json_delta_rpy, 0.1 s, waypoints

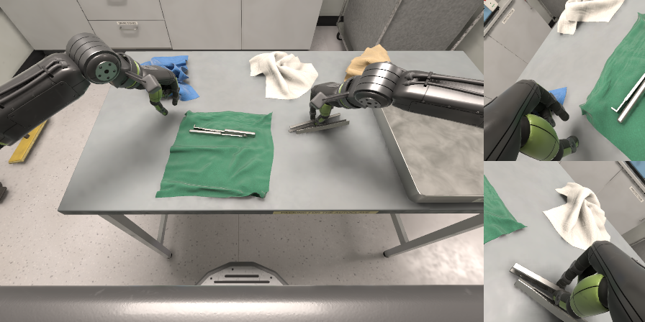R 529 -201 845, 1 0 -100, 96 29 1, 0, tips 15 37 124, 16 54 126, 7 44 64, -10 41 57, -22 41 52. L 541 190 880, 0 0 -100, -87 50 0, 13, tips 15 -27 124, 15 -67 126, 6 -43 74, -10 -41 66, -22 -39 60. Base. Head 0 58. Camera 92 0 1327, 53 0 -85, 0 -100 0

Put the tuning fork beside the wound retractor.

{"right": {"position": {"x": -0.6, "y": -0.3, "z": 8.8}, "rotation": {"roll": 0.0, "pitch": 0.4, "yaw": 0.0}, "thumb": {"thumb_x": 1.9, "thumb_y": 14.4, "thumb_z": -5.1}, "index": {"index_x": 3.0, "index_y": -16.1, "index_z": -6.2}, "middle": {"middle_x": 0.0, "middle_y": 1.0, "middle_z": -0.8}, "ring": {"ring_x": 0.1, "ring_y": 0.9, "ring_z": -0.9}, "little": {"little_x": 0.0, "little_y": 1.0, "little_z": -0.9}}, "left": {"position": {"x": 0.2, "y": -0.9, "z": 0.3}, "thumb": {"thumb_x": 0.1, "thumb_y": 0.1, "thumb_z": 0.0}, "index": {"index_x": -0.5, "index_y": 0.2, "index_z": 0.0}, "middle": {"middle_x": -0.1, "middle_y": -0.1, "middle_z": 0.0}, "ring": {"ring_x": -0.2, "ring_y": -0.2, "ring_z": -0.5}, "little": {"little_x": 0.6, "little_y": 0.0, "little_z": -0.1}}, "base": {"forward": 0.0, "left": -0.8, "turn_left": 0.0}, "head": {"pan": -0.2, "tilt": -0.5}}
